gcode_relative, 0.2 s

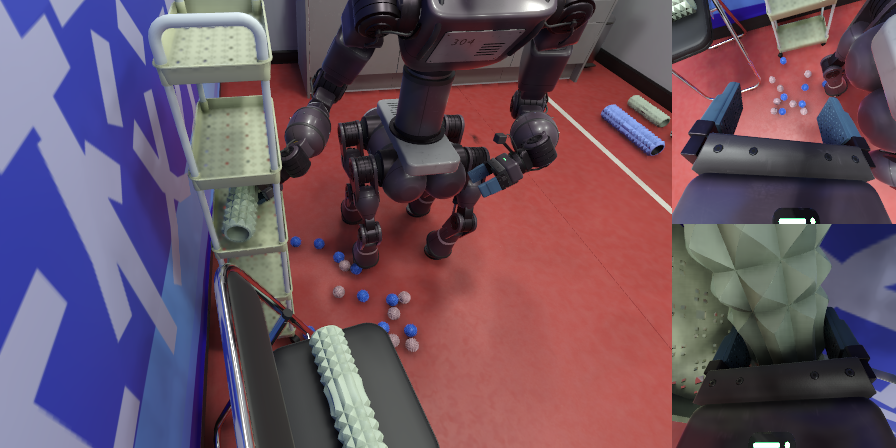R 289 -607 609, 1 -87 -50, -5 -50 87, 83. L 400 50 654, -1 -84 -55, -92 22 -32, 94. Camera 1141 -519 1349, -67 15 -73, 18 98 3

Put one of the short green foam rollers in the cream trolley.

T1 G91 G1 X-1.0 Y-7.4 Z-6.5 A-1.3 B0.4 C-0.1 S94.0
